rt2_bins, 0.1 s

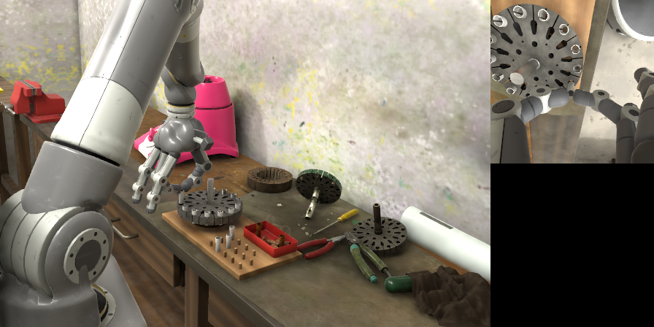R 388 462 89, 0 0 -100, -97 -26 0, 4, tips 0 -17 158, 30 97 176, 0 11 160, -30 97 175. Camera -4 -672 611, 41 84 -35, 91 -42 5

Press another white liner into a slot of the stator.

0 128 128 128 128 128 128 255 128 128 128 128 128 128 128 128 128 128 128 128
